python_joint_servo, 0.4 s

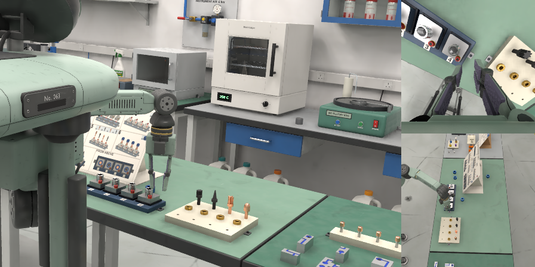R joints -45 109 88 93 71 91 -67, 755 -31 91, 0 0 -100, 32 -95 0, 25. Torso joints 606. Base. Camera -605 -614 584, 92 31 -22, 34 -94 7
arm.servo_j([-0.786, 1.902, 1.543, 1.622, 1.237, 1.584, -1.165])
arm.gripper.move(0.025)
torso.move(0.606)
base.move(0.000, 0.000, 0.000)

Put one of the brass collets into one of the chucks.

arm.servo_j([-0.621, 1.908, 1.611, 1.564, 1.228, 1.536, -1.994])
arm.gripper.move(0.035)
torso.move(0.607)
